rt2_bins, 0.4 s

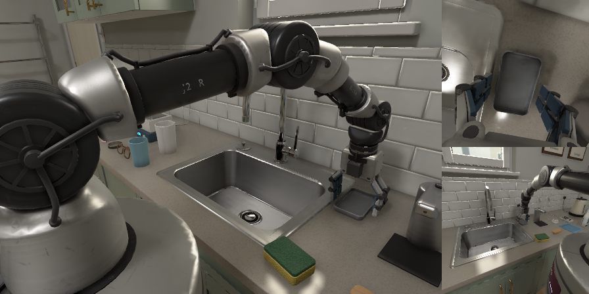R 424 -539 882, 7 -7 -99, -69 -72 0, 100. Camera -234 -220 1330, 92 7 -39, 5 -100 -4

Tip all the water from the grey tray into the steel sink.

0 128 128 127 128 128 128 100
